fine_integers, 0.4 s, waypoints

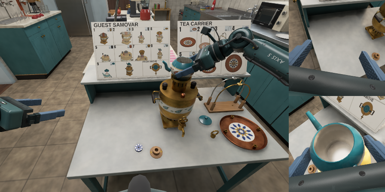R 612 -179 1078, 36 68 -64, 89 -46 1, 110. L 422 293 1049, 72 -38 -58, -47 -88 0, 102. Base. Camera 114 -3 1349, 76 -2 -64, -3 -100 0
61191,-17916,107766,-21469,-13055,-10036,11000,42229,29340,104877,25323,-6278,13128,10205,0,0,0

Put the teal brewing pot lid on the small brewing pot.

60978,-18513,110441,-21482,-13070,-10017,11000,42232,29339,104879,25322,-6277,13127,10205,-16,8,-1
